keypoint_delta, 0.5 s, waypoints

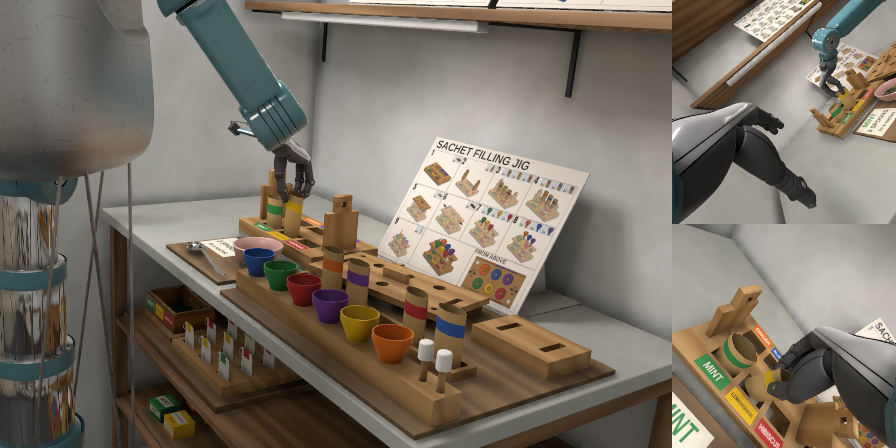R -71 368 1585, 4 100 -6, 72 1 70, 17, tips 15 28 125, 21 59 126, 4 62 126. L -473 263 1691, 50 86 14, -83 51 -23, 96, tips 15 12 123, 21 -106 124, 4 -106 125. Base. Camera 495, 2 26 97, 100 -7 0

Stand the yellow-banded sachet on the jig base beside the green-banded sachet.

R491521514514498485507499479t500502500i500499500m500498500 L500500500 B500500500
